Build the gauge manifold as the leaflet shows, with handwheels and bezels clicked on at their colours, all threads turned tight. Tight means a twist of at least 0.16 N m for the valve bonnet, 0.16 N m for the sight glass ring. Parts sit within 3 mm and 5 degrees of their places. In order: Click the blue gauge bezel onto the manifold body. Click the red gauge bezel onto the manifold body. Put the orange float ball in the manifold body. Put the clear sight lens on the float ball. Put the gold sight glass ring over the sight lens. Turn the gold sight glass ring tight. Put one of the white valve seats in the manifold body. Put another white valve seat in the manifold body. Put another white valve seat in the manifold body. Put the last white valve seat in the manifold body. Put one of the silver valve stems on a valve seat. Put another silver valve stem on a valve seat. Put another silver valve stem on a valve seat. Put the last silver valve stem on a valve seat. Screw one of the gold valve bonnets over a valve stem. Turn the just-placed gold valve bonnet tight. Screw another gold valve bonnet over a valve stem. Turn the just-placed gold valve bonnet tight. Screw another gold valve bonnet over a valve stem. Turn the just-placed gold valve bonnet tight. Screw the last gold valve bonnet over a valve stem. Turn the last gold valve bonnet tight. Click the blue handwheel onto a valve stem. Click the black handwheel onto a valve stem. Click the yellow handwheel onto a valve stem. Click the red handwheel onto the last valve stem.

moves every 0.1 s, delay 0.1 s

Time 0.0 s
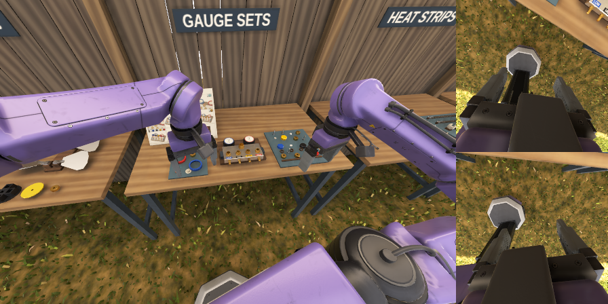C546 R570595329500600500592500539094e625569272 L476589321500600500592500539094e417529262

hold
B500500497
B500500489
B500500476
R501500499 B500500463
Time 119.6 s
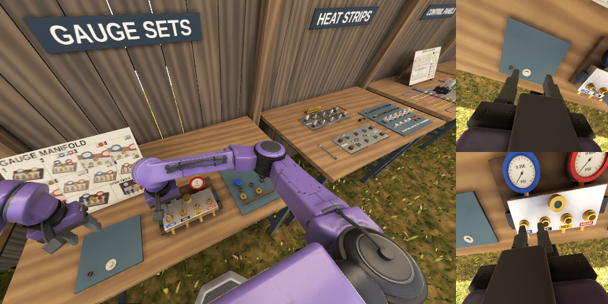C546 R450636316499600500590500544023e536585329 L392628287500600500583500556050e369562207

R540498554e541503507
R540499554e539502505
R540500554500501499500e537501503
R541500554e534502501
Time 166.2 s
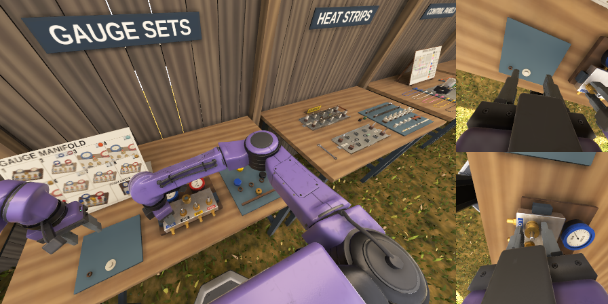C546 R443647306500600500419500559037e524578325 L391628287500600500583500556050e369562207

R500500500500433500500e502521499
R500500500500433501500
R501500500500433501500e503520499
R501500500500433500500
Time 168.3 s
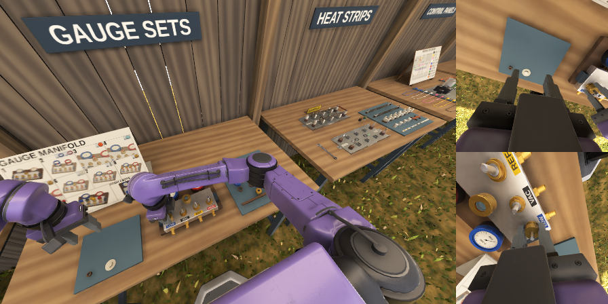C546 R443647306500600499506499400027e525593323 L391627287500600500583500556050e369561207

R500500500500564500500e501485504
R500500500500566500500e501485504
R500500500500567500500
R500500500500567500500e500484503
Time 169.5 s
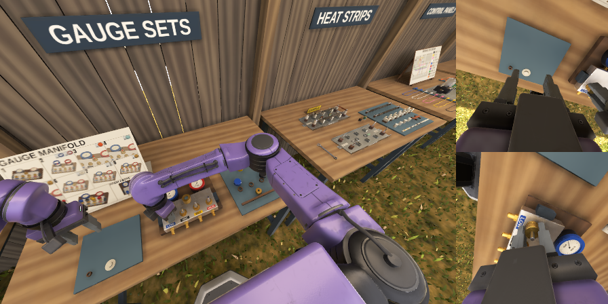C546 R443647306499600500427500568027e523575325 L391627287500600500583500556050e369561207

R500500500500567500500
R500500500500567500500e496482497
R500500500500567500500
R500500501500567500500e494481495
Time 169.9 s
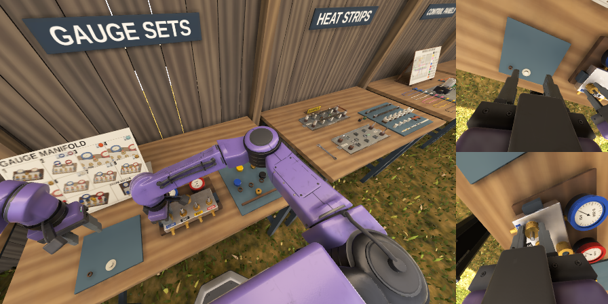C546 R443647306500600500499500600027e521569324 L391628287500600500583500556050e368562207

R500500501500567500500
R500500501500567500500e494482494
R500500501500567500500
R500500501500567500500e493479491
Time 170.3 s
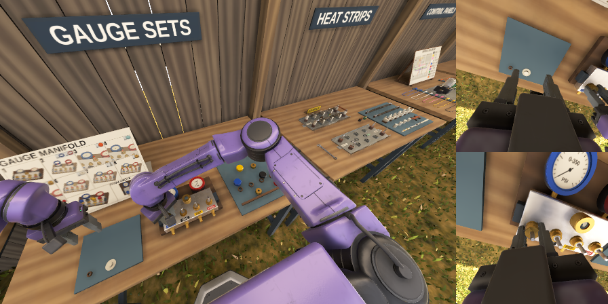C546 R443647306500600500572500569027e519561322 L391628287500600500583500556050e369562207

R500500501500567500500
R500500501500567500500e492479489
R500500501500567500500
R500500501500567500500e492480487
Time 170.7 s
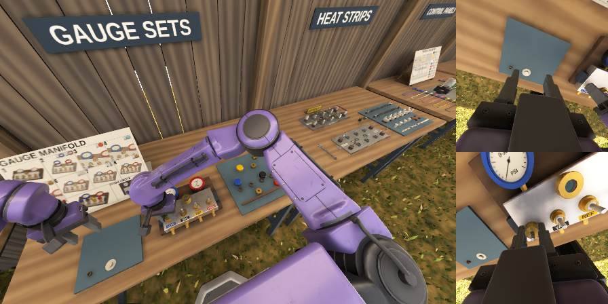C546 R443647306500600500600500495027e516553318 L391628287500600500583500556050e369562207

R500500501500567500500
R500500501500555500500
R500500501500533500500
hold
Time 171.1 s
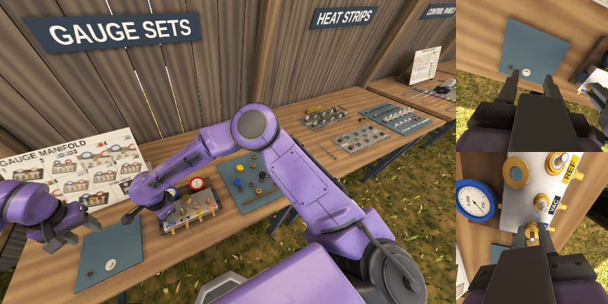C546 R443647306500600499570500429027e513547313 L391628287500600500583500556050e369562207

hold
hold
R500500501500500500510
hold
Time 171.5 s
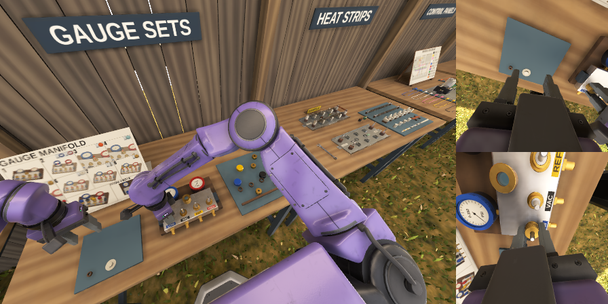C546 R443647306500600499566500425027e513546312 L391628287500600500583500556050e369562207

hold
hold
R500500499500496500500
R501500499500477500500
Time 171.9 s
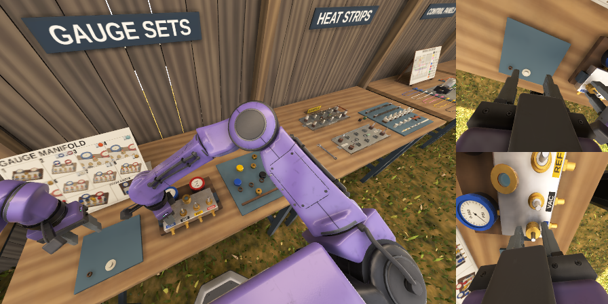C546 R443647306500600499566500425037e513546312 L391628287500600500583500556050e369562207

R501500500500455500500
R501500500500439500500e509519515
R500500500500434500500
R500500500500434500500e510524516
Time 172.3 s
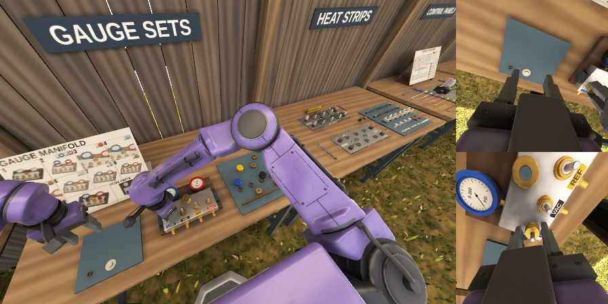C546 R443647306500600500595500468037e516552317 L392628287500600500583500556050e369562207

R500500500500433500500
R500500500500433500500e509524513
R500500501500433500500
R500500500500433500500e508525510
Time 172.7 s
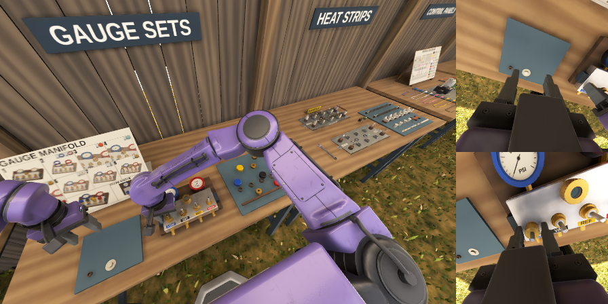C546 R443647306500600500588500547037e519560321 L391628287500600500583500556050e369562207

R500500501500434500500
R500500499500433500500e506523507
R500500500500433500500
R500500500500433501500e507523506
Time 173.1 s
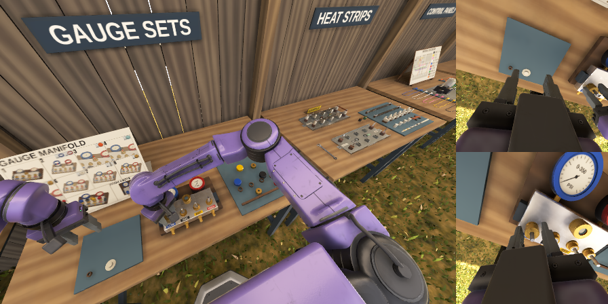C546 R443647306500600500527500596037e521567324 L391627287500600500583500556050e369562207

R500500500500433500500
R501500500500434500500e506521504
R500500500500433500500
R500500499500433500500e505521502
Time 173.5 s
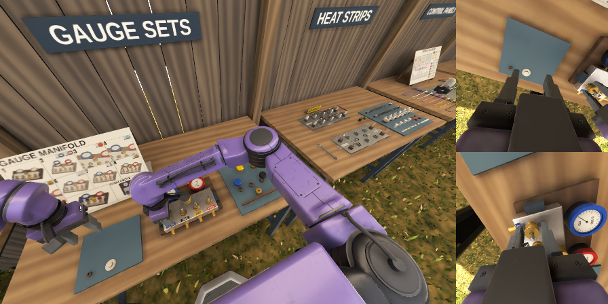C546 R443647306500600500449500586037e523574325 L391627287500600500583500556050e369562207

R500500500500433500500
R500500500500434500500e505520501
R500500500500434500500
R500500500500433500500e503522499
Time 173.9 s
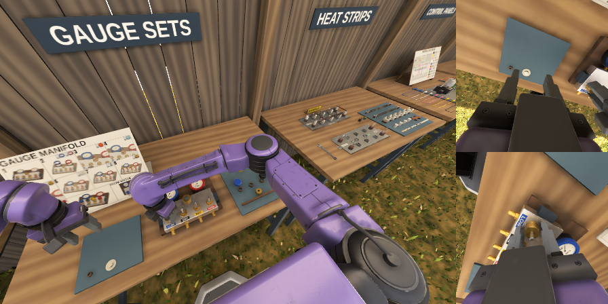C546 R443647306500600500402500522037e524581325 L391628287500600500583500556050e369562207

R500500500500433500500
R500500500500433500500e503520498
R500500500500433501500
R500500499500433501500e501519497
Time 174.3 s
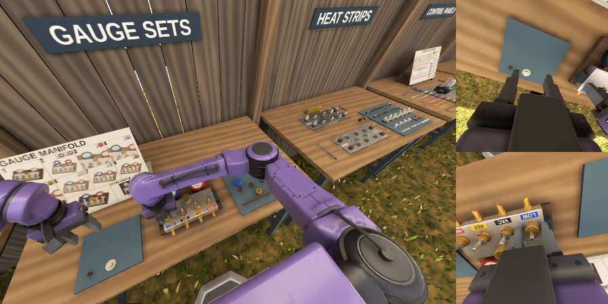C546 R443647306500600500417500444037e525587325 L391628287500600500583500556050e369562207

R500500500500433500500
R501501499500433500500e501518496
R500500500500437500500
R500500500500456500500
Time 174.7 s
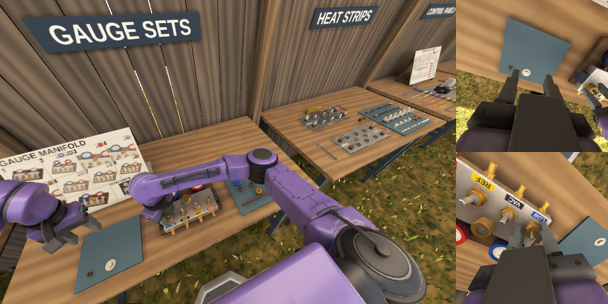C546 R443647306500600500484500401037e525593323 L391628287500600500583500556050e369562207

R500500500500478500500
hold
R500500500500499500500
hold
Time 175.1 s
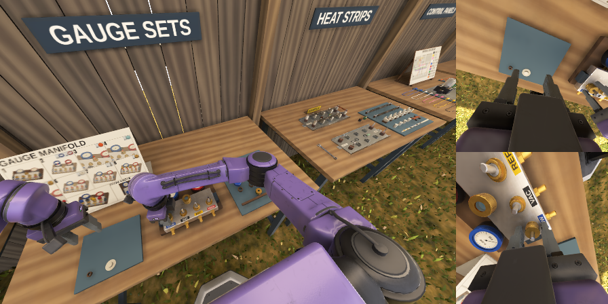C546 R443647306500600500513500401037e525594323 L391628287500600500583500556050e369562207

hold
R501500500500500500464
Re501505499
hold
hold
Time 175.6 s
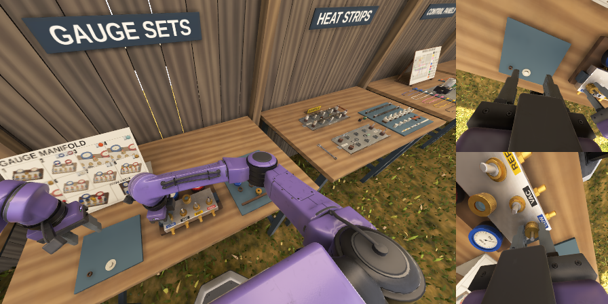C546 R443647306500600500513500401027e525595323 L392628287500600500583500556050e369562207

R500500500500504500500
R500500500500522500500
R500500500500543500500e500489503
R500500500500559500500
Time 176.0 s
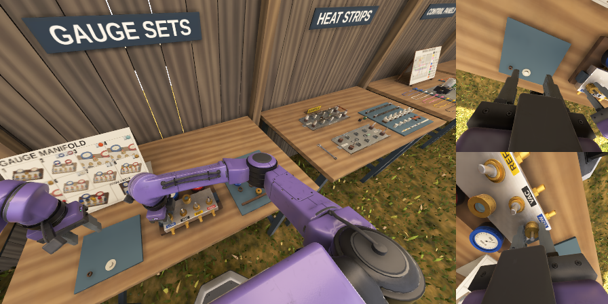C546 R443647306500600500499500400027e525593323 L391628287500600500583500556050e369562207

R500500500500564500500e501485504
R500500500500565500500e499485503
R500500500500565500500
R500500500500565500500e498485502
